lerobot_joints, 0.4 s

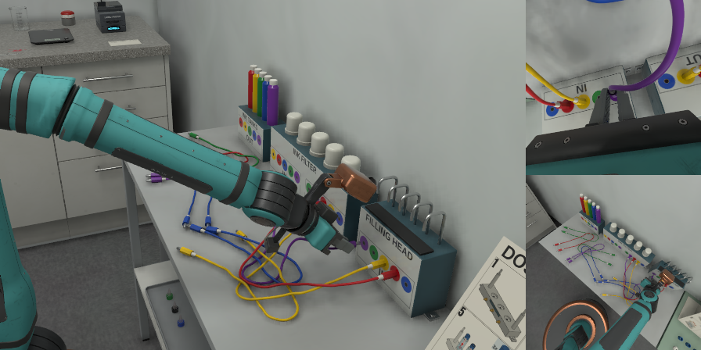R joints 12 -7 125 47 19 -55, 704 -84 71, 76 8 -65, -7 100 4, 13. Camera 240 -906 710, 29 84 -46, 95 -32 2
{"j1.pos": 12.2, "j2.pos": -6.5, "j3.pos": 124.7, "j4.pos": 47.3, "j5.pos": 19.3, "j6.pos": -54.7, "grip.pos": 12}

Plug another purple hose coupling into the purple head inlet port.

{"j1.pos": 12.8, "j2.pos": -4.2, "j3.pos": 123.2, "j4.pos": 55.0, "j5.pos": 21.1, "j6.pos": -59.4, "grip.pos": 4}
